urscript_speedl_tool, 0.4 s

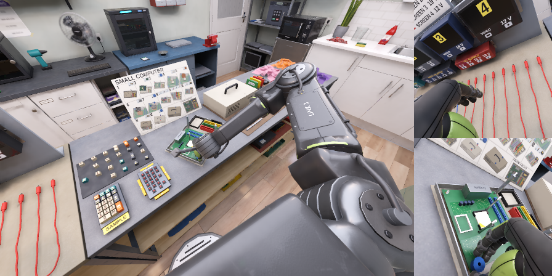R -38 530 365, 0 100 -1, -25 1 97, 19, tips 15 26 124, 24 60 126, 6 60 126, -10 40 66, -21 39 59. L -568 349 -11, 1 100 0, 89 -1 -46, 96, tips 15 12 123, 21 -106 124, 4 -106 125, -13 -107 122, -28 -104 102. Base. Head -28 48. Camera 568, 0 74 67, 100 0 0

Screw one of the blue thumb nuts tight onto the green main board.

speedl(in_tool([-0.001, -0.001, -0.001, 0.00, -0.01, 0.10]), a=5) # right
rq_move(252) # right
set_thumb([-0.001, 0.011, -0.002]) # right
set_index([-0.002, -0.005, -0.001]) # right
set_middle([0.000, -0.006, -0.002]) # right
set_ring([0.000, 0.000, 0.000]) # right
set_little([0.000, 0.000, 0.000]) # right
speedl(in_tool([0.000, 0.000, 0.000, 0.00, 0.00, 0.00]), a=5) # left
rq_move(0) # left
set_thumb([0.000, 0.000, 0.000]) # left
set_index([0.000, 0.000, 0.000]) # left
set_middle([0.000, 0.000, 0.000]) # left
set_ring([0.000, 0.000, 0.000]) # left
set_little([0.000, 0.000, 0.000]) # left
set_base([0.000, 0.000, 0.000])
set_head([0.00, 0.00])
